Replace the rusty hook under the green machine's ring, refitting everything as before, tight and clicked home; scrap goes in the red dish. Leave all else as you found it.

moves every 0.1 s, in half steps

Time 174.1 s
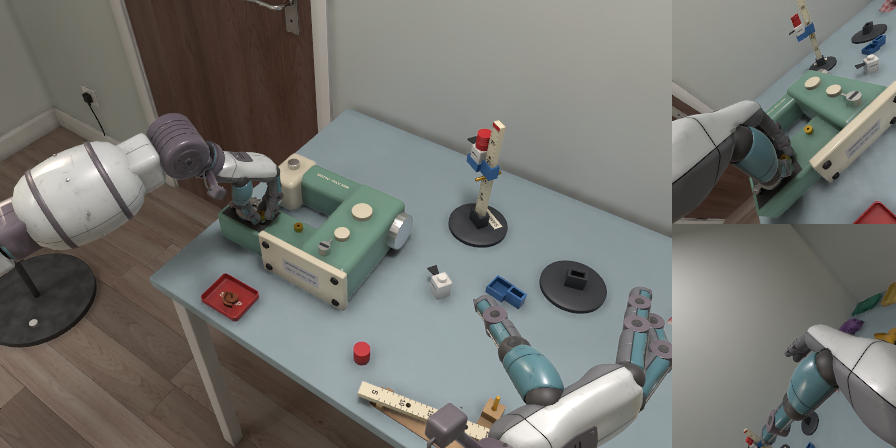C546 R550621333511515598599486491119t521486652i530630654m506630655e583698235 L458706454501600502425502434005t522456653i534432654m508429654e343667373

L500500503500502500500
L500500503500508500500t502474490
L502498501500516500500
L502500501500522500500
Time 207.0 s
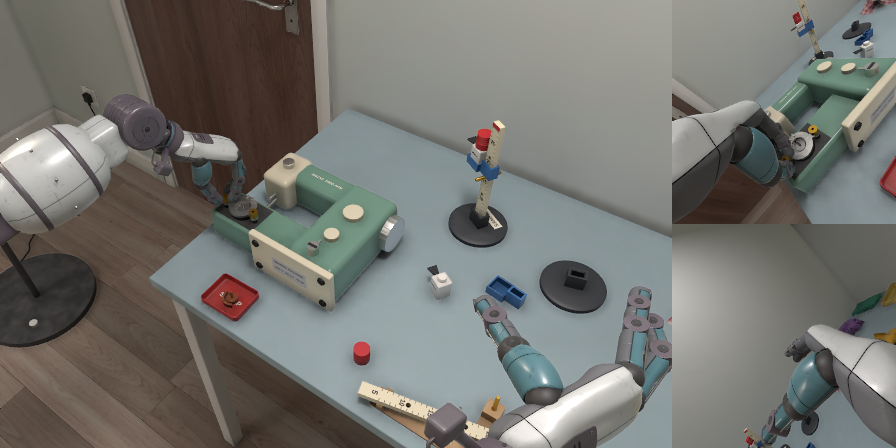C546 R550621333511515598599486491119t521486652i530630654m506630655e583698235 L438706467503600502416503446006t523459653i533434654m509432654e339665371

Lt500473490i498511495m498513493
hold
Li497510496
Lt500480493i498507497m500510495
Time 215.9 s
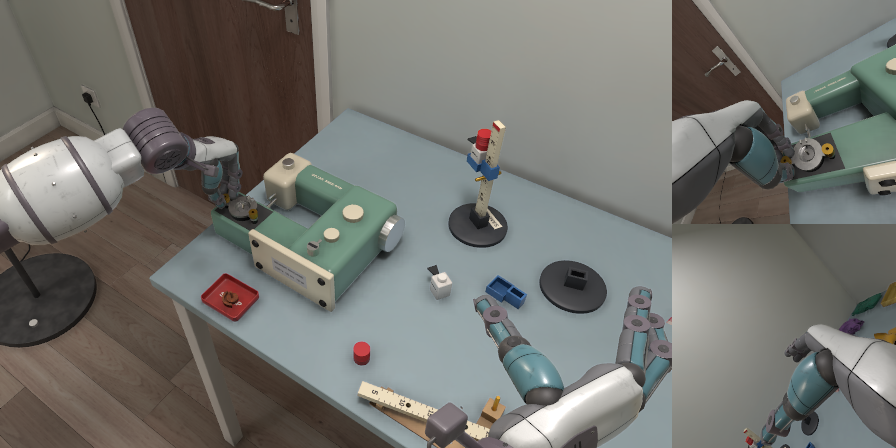C546 R550621333511515598599486491119t521486652i530630654m506630655e583698235 L438706467501600503461503408009t522462653i534434655m509431655e337663370

Lt503472490i497514494m498513493
Lt502479493i498510496m499509495
Lt501481494
Lt501479492i497511495m499510495
Lt501482494i498509496m499508496
Lt501481494
Lt501478493i497510496m500509496
Lt502475491i497511495m500511494
Lt502474491i497512495
L499500502500504500500
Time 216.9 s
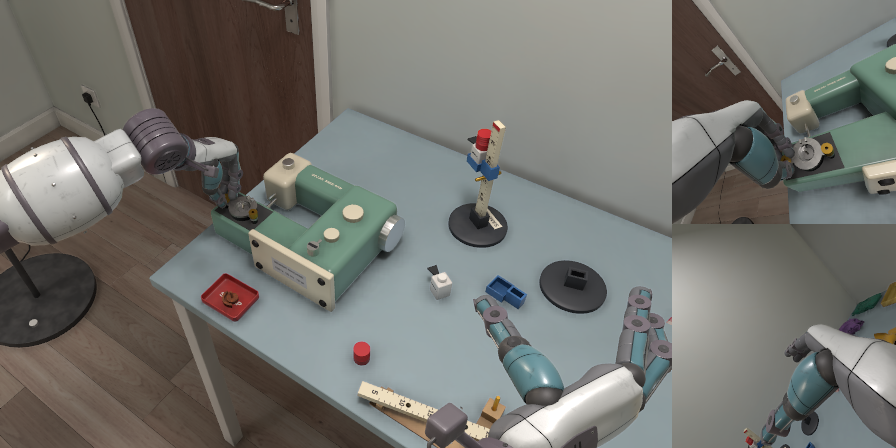C546 R550621333511515598599486491119t521486652i530630654m506630655e583698235 L438706467501600503461503408005t522460653i534435654m510432654e337663370

L500498500500512500500t501478492i497510496m498509495e497496498
L500498500500520500500t501475491i496511496m498511495
L500500500500524500500t501474490i496511495
L500500503500528500500i496512495
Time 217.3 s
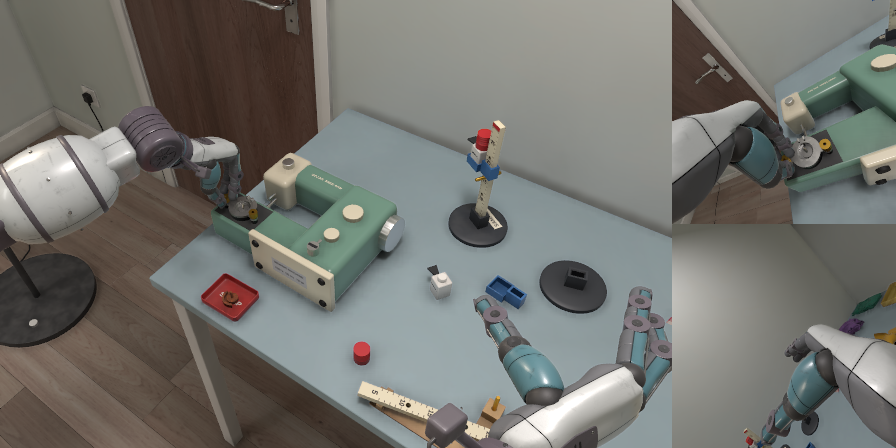C546 R550621333511515598599486491119t521486652i530630654m506630655e583697234 L438706467501600502453503412005t523459653i534435655m508433654e337662370

L500500503500532500500t500475491
L500500503501534498500
L499500502501536498500
L499498502500536500500e505496504
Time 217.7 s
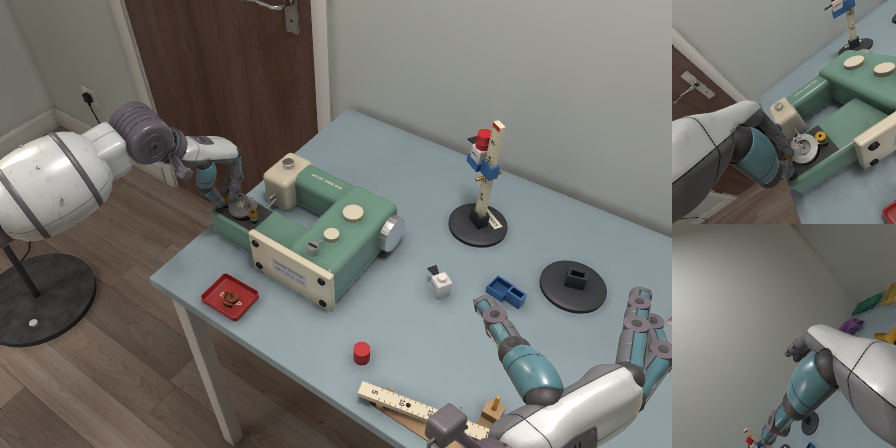C546 R550621333511515598599486491119t521486652i530630654m506630655e583697234 L438706467502600503432503427005t524459653i533434655m508434653e336664370

L500500503500534500500t501474491
L502498501500532500500
L502498501500528500500
L502500501500522500500t497475491i497515494m500507496
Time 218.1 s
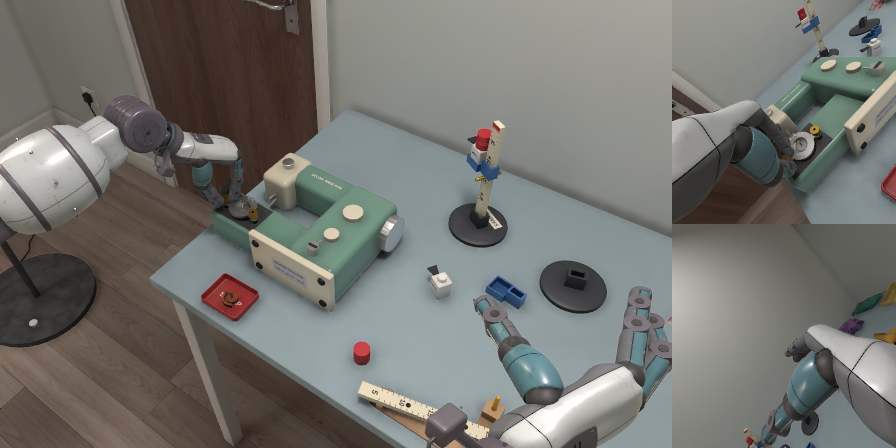C546 R550621333511515598599486491119t521486652i530630654m506630655e583698235 L438706467502600502417503444004t527459653i533433655m508436653e338664371

hold
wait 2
L502498501t496481493i498512495m500504497
Lt498493498i499504498m500501499
L503496500t500501500i500499500m500499500
